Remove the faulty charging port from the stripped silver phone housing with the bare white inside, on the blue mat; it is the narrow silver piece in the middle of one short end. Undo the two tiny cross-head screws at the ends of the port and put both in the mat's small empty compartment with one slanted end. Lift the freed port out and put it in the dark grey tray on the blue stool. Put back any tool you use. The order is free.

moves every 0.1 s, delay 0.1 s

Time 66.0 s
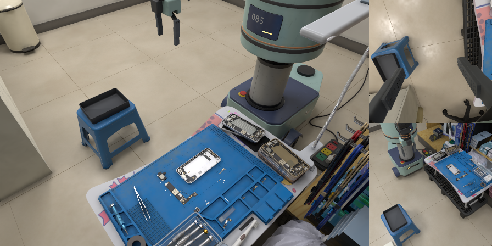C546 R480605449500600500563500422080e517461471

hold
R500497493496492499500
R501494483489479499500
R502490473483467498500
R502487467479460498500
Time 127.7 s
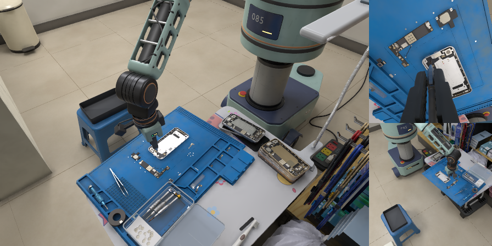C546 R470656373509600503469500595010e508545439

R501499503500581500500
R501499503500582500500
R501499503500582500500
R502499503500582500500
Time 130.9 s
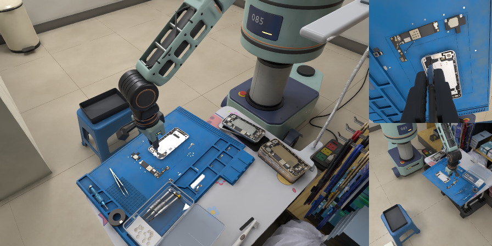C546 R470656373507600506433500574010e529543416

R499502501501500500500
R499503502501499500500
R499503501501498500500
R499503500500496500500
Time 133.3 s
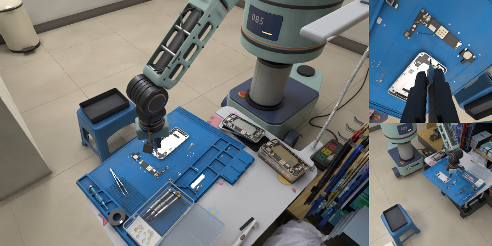C546 R471658373497599510404500473010e530540415

R501501501500457500500
R501501501500455500500
R501501501500454500500
R501501501500454500500
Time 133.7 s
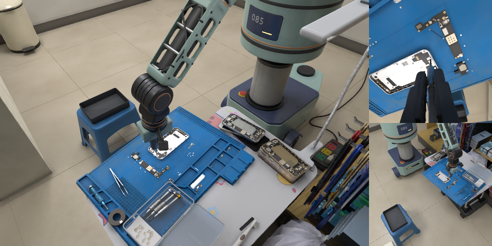C546 R471658373493599508426500433010e530536414

R501501501500454500500
R501501501500454500500
R501501502500453499500
R501501502500453499500
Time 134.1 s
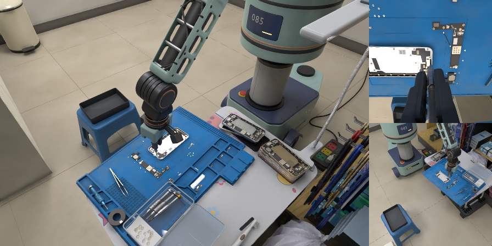C546 R471658374490599504459500409010e528531416

R501501502500453499500
R501501502500454500500
R500501502500454500500
R500501501500454500500
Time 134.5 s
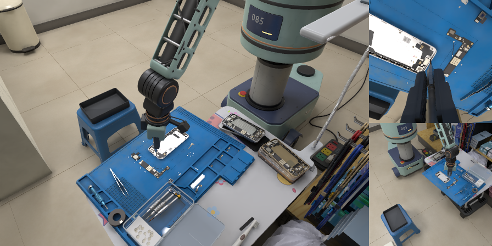C546 R471658374490599499513500401010e524528419

R500501501500454499500
R500501501500454499500
R500501501500454499500
R499501502500454500500
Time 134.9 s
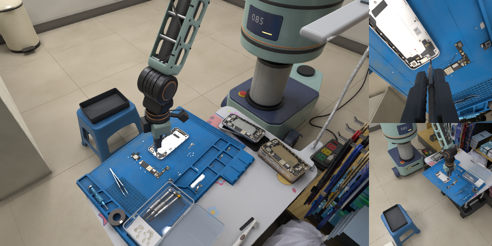C546 R471658374492600495557500418010e518527424

R499500502500454500500
R499500502500454500500
R499500502500456500500
R499500501500467500500
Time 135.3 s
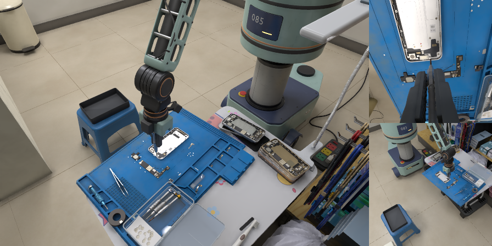C546 R471658375495600492586500449010e513527430

hold
hold
hold
hold
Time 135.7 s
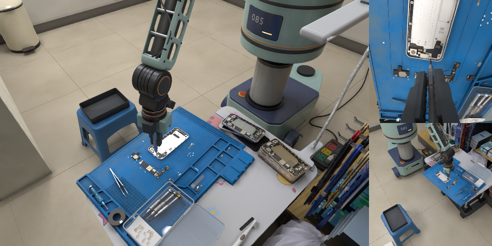C546 R471658375496600491593500464010e511528432

hold
R500498501
R500496501500498500500
R499496501500488500500
R499496500500477500500
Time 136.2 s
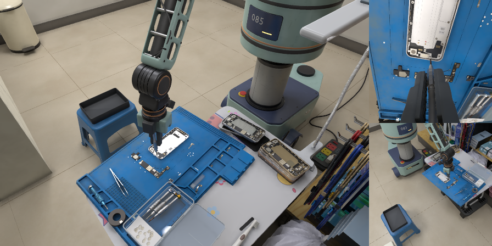C546 R471657375497600491595500469010e511527432

R499498500500468500500
R499499500500464500500
R499499500500465500500
R499500500500469500500
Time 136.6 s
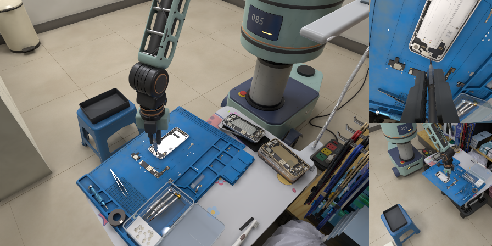C546 R471657375500600490600500500010e508529436

R500501500500478500500
R499502501500486500500
R500502500500491500500
R500503500500492500500
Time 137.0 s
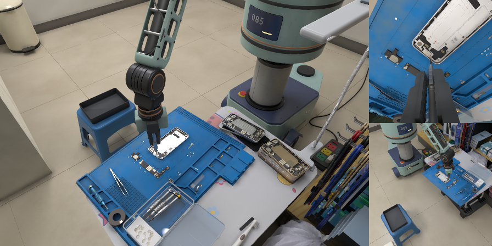C546 R470657375502600491598500520010e507532438

R500502500500487500500
R500501500500480500500
R499501500500475500500
R499501500500472500500
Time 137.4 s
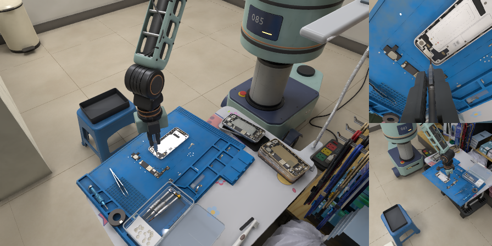C546 R470658375504600491592500540010e506534439

R499501500500471500500
R499501500500470500500
R500501500500470500500
R500501500500469500500
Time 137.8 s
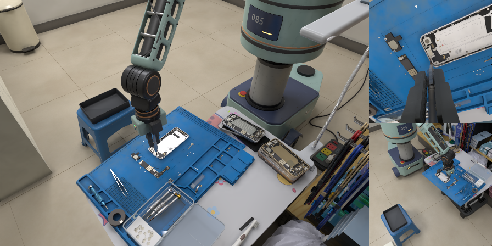C546 R470658375506600493575500566010e505537440

R500501500500465500500
R500502499500460500500
R500502499500456500500
R500502499500454500500
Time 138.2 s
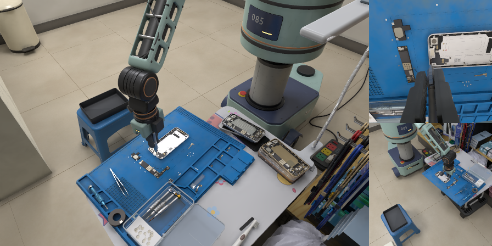C546 R470658374509600496542500591010e506541440

R500502499500453500500
R500502499500453500500
R500502499500453500500
R501502499500453500500
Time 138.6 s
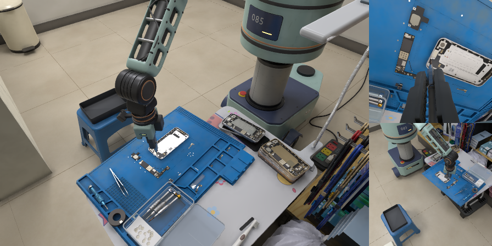C546 R470658374510600500501500600010e507545439

R501502499500452500500
R501502499500454500500
R501502500500466500500
hold
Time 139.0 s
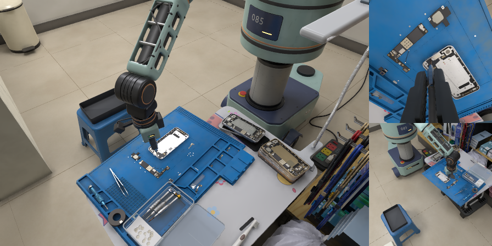C546 R470658374509600504455500590010e509548437

hold
hold
hold
hold
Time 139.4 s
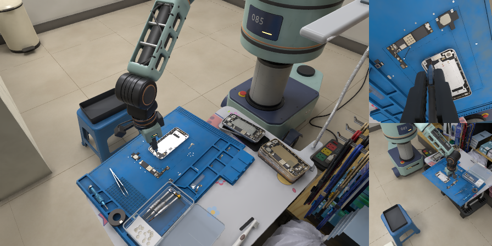C546 R470658374509600505449501586010e509548437

R500500501
R500497501
R500495501
R500493501
hold
R500497501500503500500
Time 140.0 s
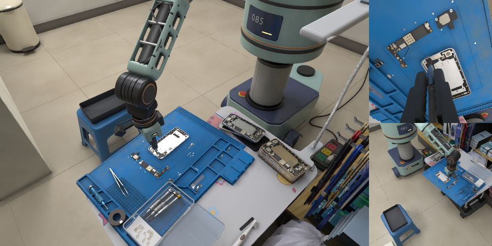C546 R470657374508600505449500586010e508546438

R500498501500522500500
R499499502500543500500
R499499502500562500500e492491509
R500499502500571500500
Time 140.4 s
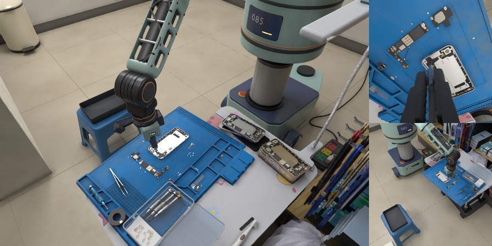C546 R470656374509600503471500596010e507544439

R501499502500574500500
R501500502500575500500
R501500503500576500500
R502499502500576500500
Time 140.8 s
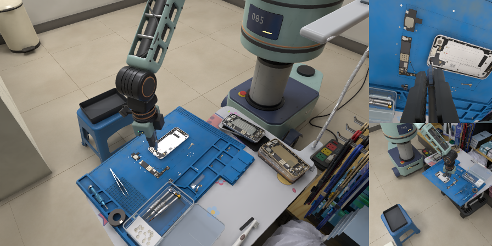C546 R470656375508600496546500589010e505538441

R502499502500577500500
R502499502500577500500
R502499501500577500500
R502499500500576500500
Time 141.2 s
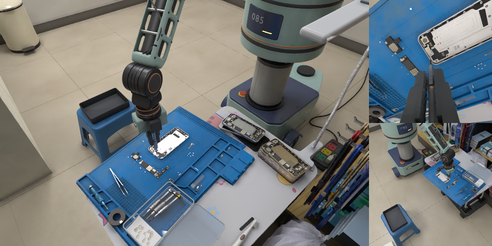C546 R470656375503600491596500529010e507531437

R502499500500576500500
R501499500500576500500
R502499499500576501500
R501498498500576501500
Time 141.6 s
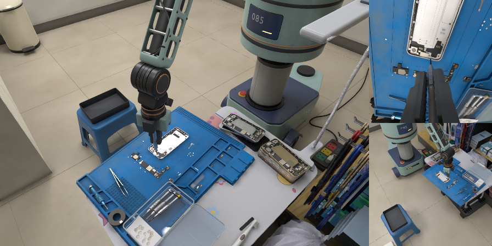C546 R471656375496600492588500452010e513526429

R501499498500576501500
R500499498500577501500
R500499498500577501500
R500499497500576501500
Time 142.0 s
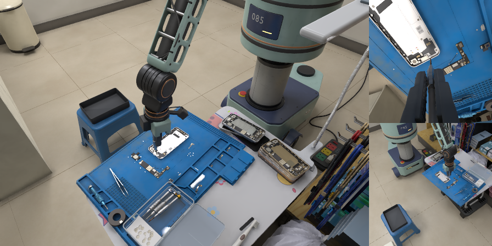C546 R471656375491600498527500404010e523526420

R500499497500576500500
R499499497499576501500
R499499497499576501500
R499500498500576501500
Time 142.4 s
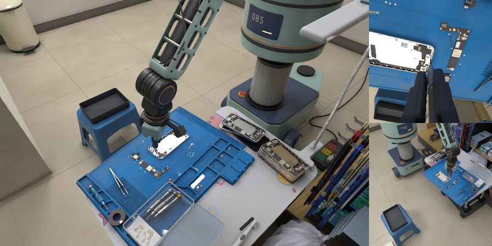C546 R471656374492600506442500419010e529532415

R499499498500576500500
R499500499500573500500
R499499499500554500500
R500499500500532500500
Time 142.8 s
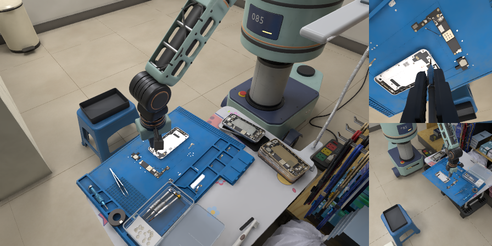C546 R471656373497599510403500474010e531539414

hold
R500499500
hold
R500500500500501500500
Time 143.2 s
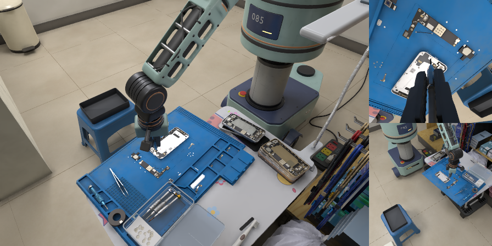C546 R471656373499599510400500493010e531540414

hold
hold
R500501501
R500502501
R500503501500499500500
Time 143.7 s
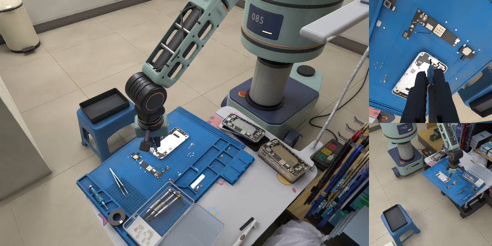C546 R471657373500599510400500493010e530540414

R500503501500498500500
R500503501500496500500
R500503501500494500500
R501502501500486500500
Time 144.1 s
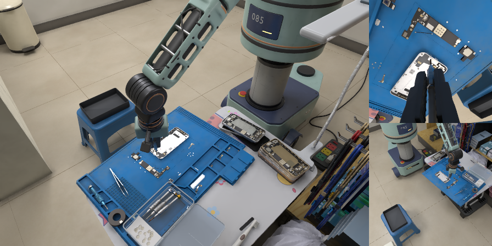C546 R471658374499599510401500489010e530541415

R501501501500478500500
R501501501500472500500
R501501501500469500500
R501501501500467500500
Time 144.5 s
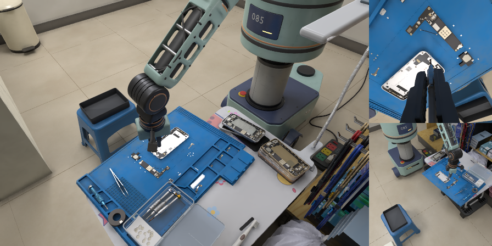C546 R471658374497599509406500466010e531539414

R501501501500467500500
R501501501500466500500
R501501501500466500500
R501502501500462500500
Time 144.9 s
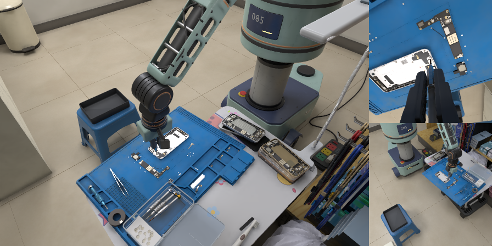C546 R471658374494599508423500436010e530536414

R501502501500459500500
R502502501500456500500
R502502501500456500500
R501502501500467500500
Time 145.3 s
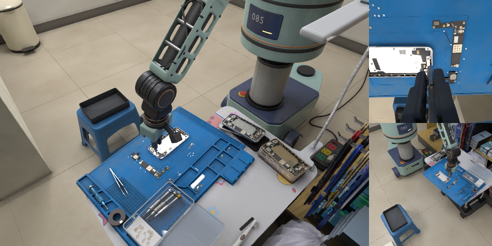C546 R471658374490599504462500407010e528532415

hold
R501503500500491499500
hold
hold
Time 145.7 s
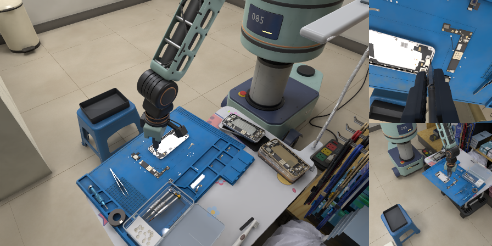C546 R471658374490599503473500404010e527530416

hold
R502502501499486500500
R502502501499473500500
R502502502500461500500
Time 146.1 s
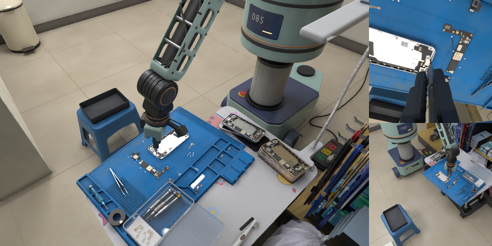C546 R471658374490599502483500401010e526529416

R502502502500456499500
R501502501500454499500e479495517
R501502501500453499500
R501502501500453499500
